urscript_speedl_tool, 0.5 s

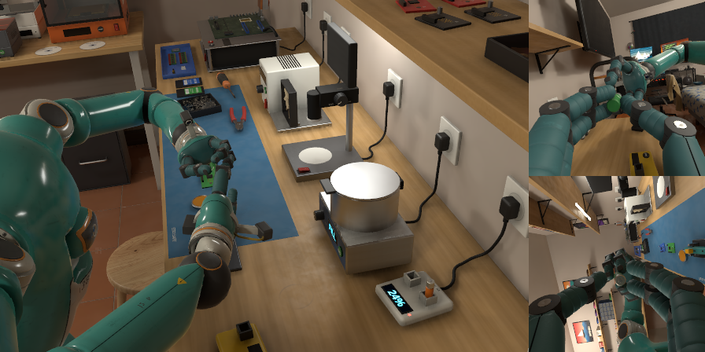R -97 473 734, 6 4 100, -11 99 -4, 20, tips 0 -19 145, 12 18 146, -12 18 146. L -125 474 799, 32 -23 -92, -90 22 -37, 5, tips 0 11 145, 12 -10 145, -12 -12 147. Camera 747, -4 53 85, 100 7 0

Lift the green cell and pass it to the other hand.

speedl(in_tool([-0.031, 0.000, 0.042, -0.01, 0.17, 0.00]), a=5) # right
rq_move(214) # right
set_thumb([0.000, 0.000, 0.000]) # right
set_index([0.000, 0.000, 0.000]) # right
set_middle([0.000, 0.000, 0.000]) # right
speedl(in_tool([0.000, 0.000, 0.000, 0.00, 0.00, 0.00]), a=5) # left
rq_move(255) # left
set_thumb([0.000, 0.000, 0.000]) # left
set_index([0.000, 0.000, 0.000]) # left
set_middle([0.000, 0.000, 0.000]) # left
